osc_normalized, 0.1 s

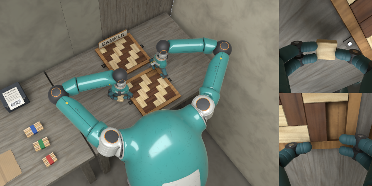R 455 -181 39, 0 0 -100, 98 21 0, 44, tips 0 -32 130, 12 30 130, -12 30 131. L 369 85 44, 0 0 -100, -47 -88 0, 28, tips 0 25 130, 12 -21 131, -12 -21 131. Base. Camera -292 314 1423, 42 -22 -88, -37 -93 5

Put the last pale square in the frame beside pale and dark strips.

[0.075, -0.114, 0.005, 0.000, 0.000, 0.007, 0.29, 0.000, 0.000, 0.000, 0.000, 0.000, 0.000, 0.000, 0.000, 0.000, 0.047, -0.103, 0.013, 0.000, 0.000, -0.103, 0.79, 0.000, 0.000, 0.000, 0.000, 0.000, 0.000, 0.000, 0.000, 0.000, 0.000, 0.000, 0.000]
